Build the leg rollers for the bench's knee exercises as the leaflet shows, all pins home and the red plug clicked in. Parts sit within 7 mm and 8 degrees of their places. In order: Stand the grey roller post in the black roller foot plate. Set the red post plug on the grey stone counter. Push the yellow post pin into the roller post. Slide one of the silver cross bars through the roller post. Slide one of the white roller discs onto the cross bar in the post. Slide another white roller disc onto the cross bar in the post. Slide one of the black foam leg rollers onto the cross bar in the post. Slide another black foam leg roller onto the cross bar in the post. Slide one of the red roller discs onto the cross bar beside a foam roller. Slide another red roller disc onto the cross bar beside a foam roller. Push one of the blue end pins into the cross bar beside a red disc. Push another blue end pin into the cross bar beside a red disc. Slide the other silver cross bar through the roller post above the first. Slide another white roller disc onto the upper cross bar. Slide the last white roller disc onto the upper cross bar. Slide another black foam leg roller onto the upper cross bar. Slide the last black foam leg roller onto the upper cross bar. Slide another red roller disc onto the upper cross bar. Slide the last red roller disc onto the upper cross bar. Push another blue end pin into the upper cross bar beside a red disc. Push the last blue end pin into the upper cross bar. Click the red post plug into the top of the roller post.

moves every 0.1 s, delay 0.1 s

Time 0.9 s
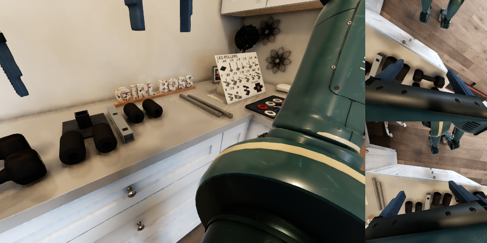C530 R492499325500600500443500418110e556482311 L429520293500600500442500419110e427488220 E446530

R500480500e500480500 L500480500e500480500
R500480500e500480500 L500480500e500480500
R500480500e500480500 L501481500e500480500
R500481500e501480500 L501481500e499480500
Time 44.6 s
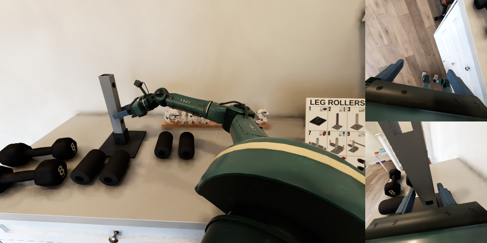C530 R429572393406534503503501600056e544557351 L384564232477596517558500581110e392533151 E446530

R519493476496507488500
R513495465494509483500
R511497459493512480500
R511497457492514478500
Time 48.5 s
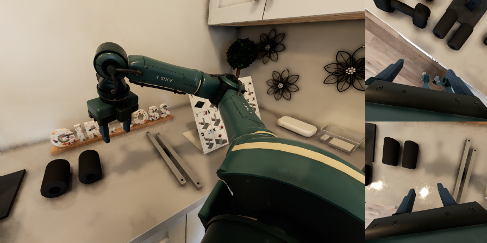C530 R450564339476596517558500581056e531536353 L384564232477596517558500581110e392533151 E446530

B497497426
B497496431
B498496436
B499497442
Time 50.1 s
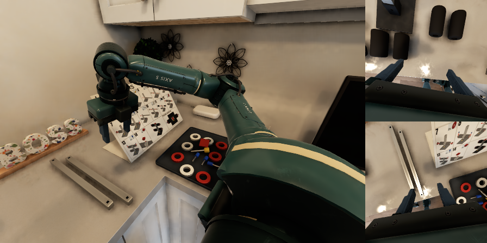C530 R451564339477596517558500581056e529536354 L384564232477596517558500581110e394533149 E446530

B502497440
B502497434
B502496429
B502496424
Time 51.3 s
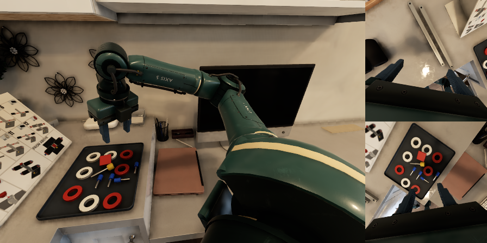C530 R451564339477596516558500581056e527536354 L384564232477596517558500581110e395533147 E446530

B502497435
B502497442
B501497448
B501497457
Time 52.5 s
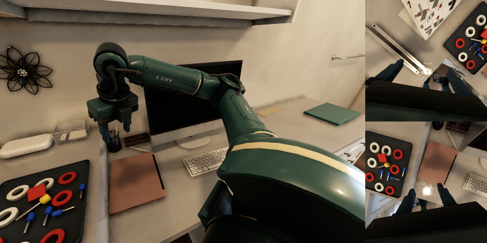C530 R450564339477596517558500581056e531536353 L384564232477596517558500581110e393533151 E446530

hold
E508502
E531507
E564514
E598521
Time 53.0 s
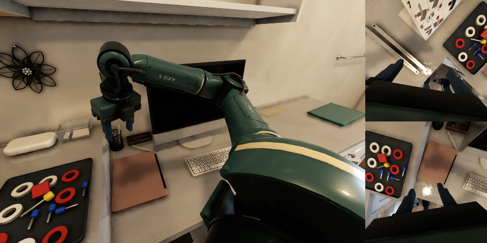C531 R458564342478596518563500578056e539536351 L385564240478596518563500577110e388532158 E449531

E621526
E629528
E620526
E595520
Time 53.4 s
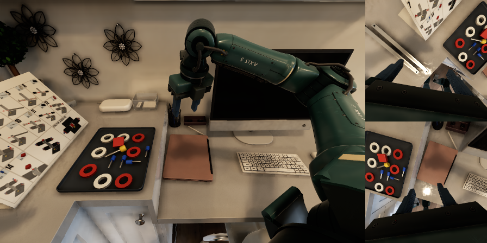C536 R509562350487596526590500545056e587534325 L400562287487596526590500544110e369530211 E474536

E559512
hold
hold
hold
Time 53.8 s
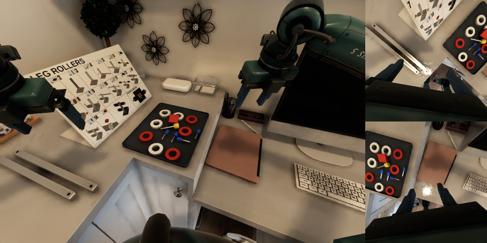C540 R548560341496596528599500513056e613532292 L425560316496596528599500513110e371529254 E492540

hold
hold
hold
L512506511501501500460
L525512524502503500460
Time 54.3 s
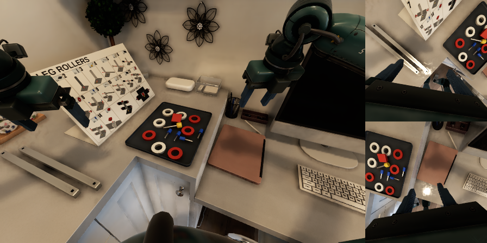C540 R549560340496596528599500512056e614532291 L426560317497596529599500512110e371529256 E493540

L535518534502505500460
L540520539503505500460
L544522541503505499462
L544522542503505499500
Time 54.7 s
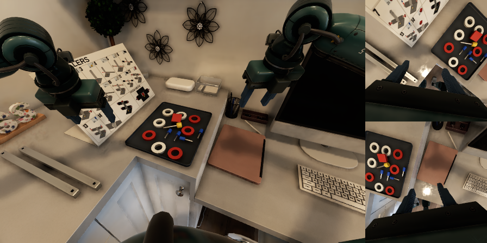C540 R549560340496596528599500512056e614532291 L444569334499595532600499505074e382530275 E493540

L545522543504506499500e536505538
L545521543504506500500e537505534
L544521543504506500500e540508532
L545522543504505499500e542511529
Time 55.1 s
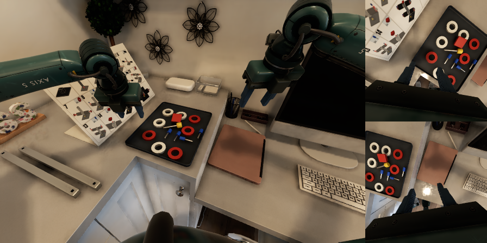C540 R549560340497596528599500512056e614532291 L460577350502593536600499497054e394531287 E493540

L545522544504505499500
L545521543504506500500
L543520541504506500500
L541519539504505499500
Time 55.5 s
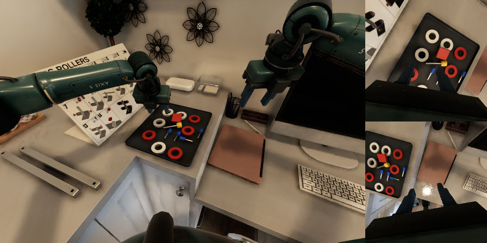C540 R549560340496596528599500512056e614532291 L482588370506592540599498488054e420538300 E493540

L533515533504504499500
L525511525503503500500
L514507514502502500500
L504502505
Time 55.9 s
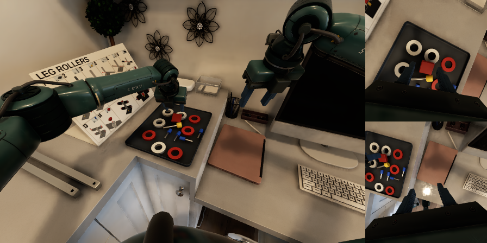C540 R549560340496596528599500512056e614532291 L493593380509590542599498483054e435542303 E493540

hold
hold
hold
hold
L501506500511500499500
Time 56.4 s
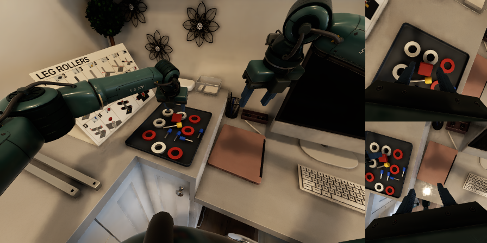C540 R549560340496596528599500512056e614532291 L493593380509590543599498483054e435542303 E493540

L502513499521500498500
L502521496520501498500
L503523497515501498500
L502521499508501499500
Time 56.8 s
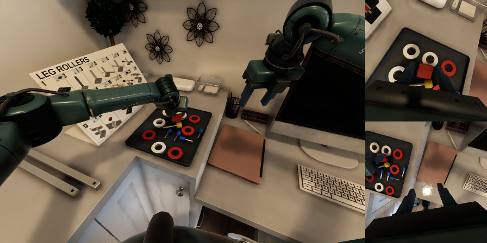C540 R549560340496596528599500512056e614532291 L493598380510578561599500483054e427545302 E493540

L501517499
L500508500
L500503500500500500460
L500500500500500500460
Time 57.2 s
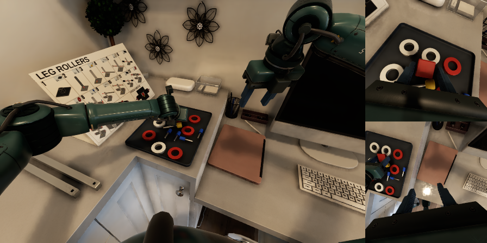C540 R549560340496596528599500512056e614532291 L494605379512574567598500482054e426549302 E493540

L500500500500500500460
L500499500500500500460
L500499500500500500490
L500499500500500500490
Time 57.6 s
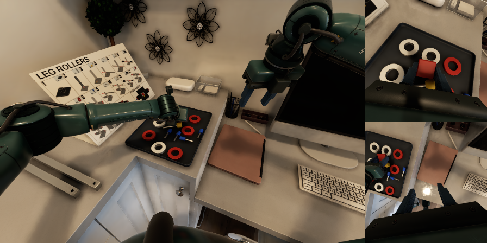C540 R549560340496596528599500512056e614532291 L494605379512573567598500482041e426549302 E493540

L499500500500500500490
hold
hold
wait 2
R492505504497506502473 L500485500
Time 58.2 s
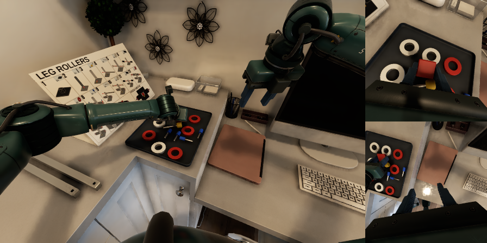C540 R549560340496596528599500512056e614532291 L494605379512573567598500482041e426549302 E493540

R484511508495513504500 L497470498499500500500
R477516512493518506500 L486465490497498500500
R473518514491522507500e489503513 L474468480495496500500e472476493
R470520516490524507500e474505523 L463473471493495500500e463477488
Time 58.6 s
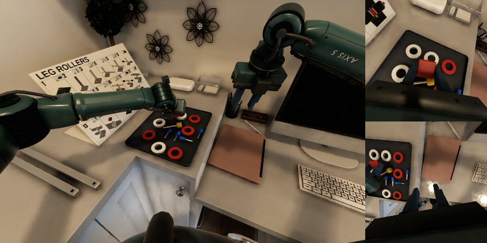C540 R540566344494598519599509487029e607532298 L488591375510576565599500485041e419541300 E493540

R468520517490526507500 L456477465491495500500e458480483
R467521517489526508500 L453479464491495500500
R467522517490526509500 L453480463491494500500
R467522518490526509500 L453478462490494501500
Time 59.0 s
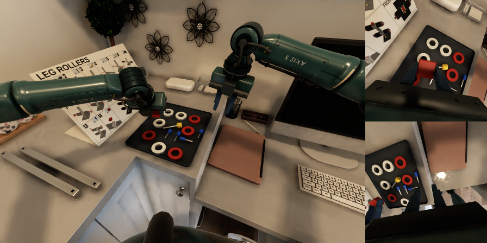C540 R527575352487599506585514450029e595537307 L469582360506583556600498492041e401534292 E493540

R467521518490526508500 L453478462490494501500
R467521517490526508500 L453479462490494500500
R466520517490526508500 L453479463491494500500
R466520518490527509500 L452478462491494500500e470488464
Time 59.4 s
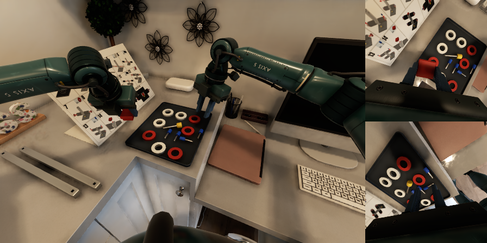C540 R514583358478598498562513423029e586541312 L452574346502589546600498500041e390531282 E493540

R467519518490526509500 L453479463490494500500
R471518517491523508500 L456480464491495500500
R475515515493519506500 L459481466492495501500
R479513512494516505500 L465484472493495501500
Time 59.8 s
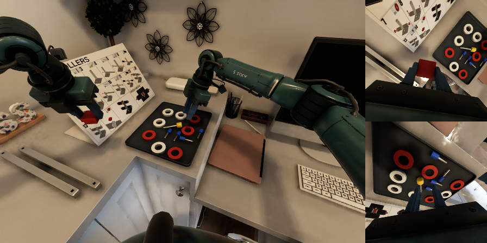C540 R501591366465594494529505405029e574546315 L433565331498594535600499508041e377527267 E493540

R483509509495513504500 L474488479494496500500
R491505505498508503500 L486493489
R497502502 L495498496
R501501501500500500500
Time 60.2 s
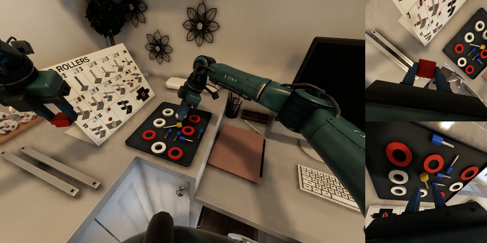C540 R495594369460591494514500401029e567549316 L424560324497596529599500512041e373527258 E493540

hold
hold
L500500500
hold
R501499499
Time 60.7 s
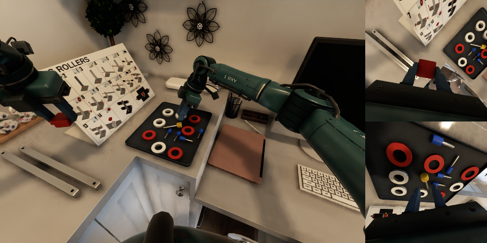C540 R495594369460591494514500401029e567549316 L424560324497596529599500512041e372527258 E493540

hold
hold
hold
R497511501500501500500
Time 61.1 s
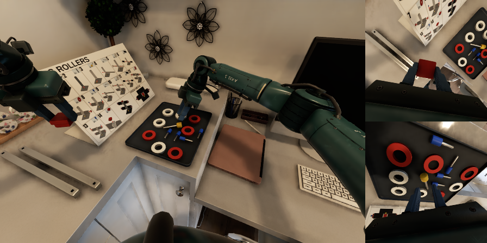C540 R495594369460591494514500401029e568549316 L424560324497596529599500512041e372527258 E493540

R494521501501503501500
R495525501
R498521500
R500516500
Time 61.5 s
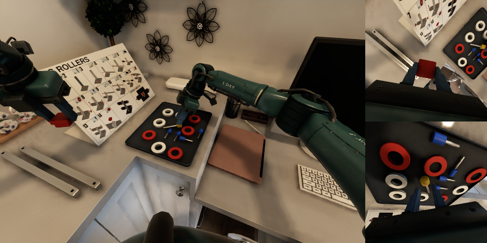C540 R493601369459591496512501401029e567553316 L424560324497596529599500512041e372527258 E493540

R500512500
R500507500
hold
hold
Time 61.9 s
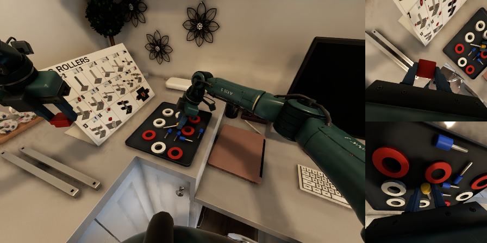C540 R493606369459591496511501401029e567555316 L424560324497596529599500512041e372527258 E493540

R500499500500500500471
hold
hold
R500500500
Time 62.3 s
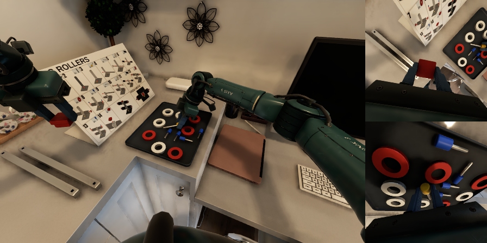C540 R493606369459591496511501401023e567555316 L424560324497596529599500512041e372527258 E493540

hold
hold
R500485500
R500470500501497500500
R503466499505487498500
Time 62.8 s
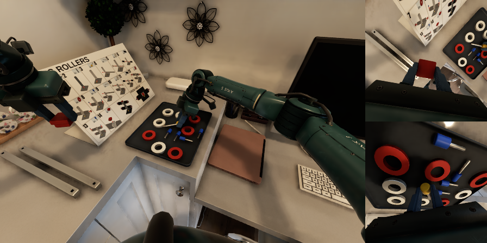C540 R493602369459591496512501401022e567554316 L424560324497596529599500512041e372527257 E493540

R506473497509477496500
R507481497512469494500
R508487496514464494500
R508490496515462494500
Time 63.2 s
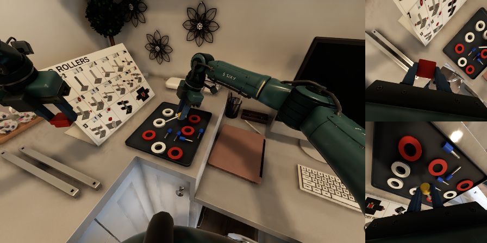C540 R496592368466594496546513412022e567548317 L424560324497596529599500512041e372527258 E493540

R509490497515462494500
R509489497515462493500
R508489497515462493500
R507490498515462494500
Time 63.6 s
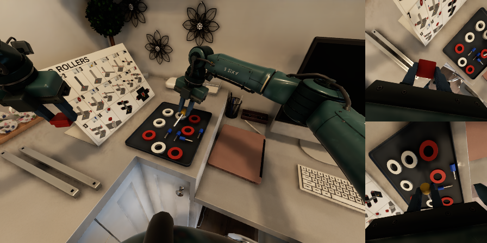C540 R499588366476597502586522455022e569544317 L424560324497596529599500512041e372527258 E493540

R507490498514462494500
R507490498513462493500
R507490498513462492500
R507491498512462491500
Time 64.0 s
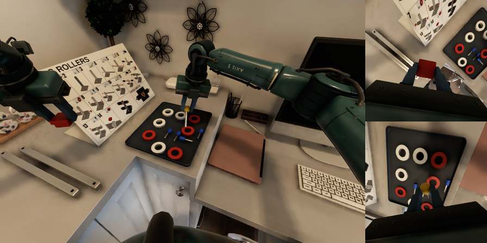C540 R502583366482598511598517512022e572540316 L424560324497596529599500512041e372527258 E493540

R506493498511462490500
R506494498510462489500
R505494498509462488500
R505495499508462487500
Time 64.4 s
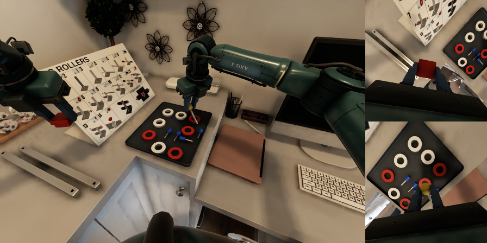C540 R505581365489598519577497564022e575537315 L424560324497596529599500512041e372527258 E493540

R504496499508462486500
R505496499508462486500
R505495499507463486500
R505495500507463485500
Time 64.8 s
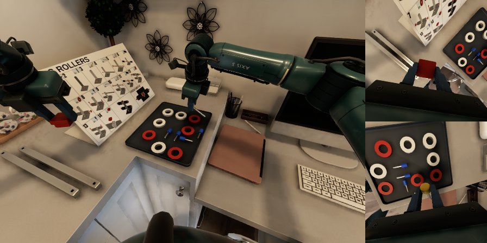C540 R507578364496596528522474594022e576534315 L424560324497596529599500512041e372527258 E493540

R505495499507463485500
R507494498506463484500e508488496
R509492498506463483500
R510490497505463482500
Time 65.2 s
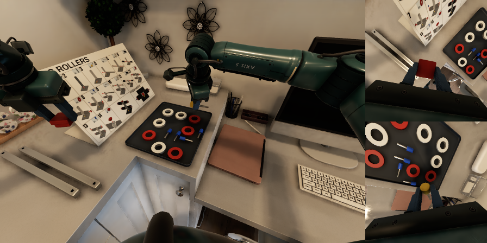C540 R510576364500593536471466590022e578531314 L424560324497596529599500512041e372527258 E493540

R512490496504463481500
R514489495504464480500
R515488495504465480500
R515487495503466480500
